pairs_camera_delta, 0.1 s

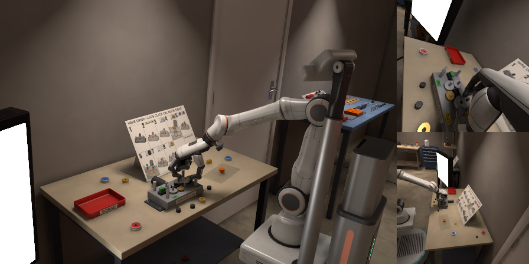R -57 205 1544, -12 93 34, -99 -12 -2, 17, tips 24 40 155, 24 92 157, 9 64 89, -14 61 80, -32 60 72. Base. Camera 794, 6 -94 -34

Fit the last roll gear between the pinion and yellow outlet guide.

position x=+0 y=+8 z=+3 grip=-15 thumb thumb_x=+2 thumb_y=+16 thumb_z=-6 index index_x=+3 index_y=-16 index_z=-7 middle middle_x=+0 middle_y=+0 middle_z=+0 ring ring_x=+0 ring_y=+0 ring_z=+1 little little_x=+0 little_y=+0 little_z=+0
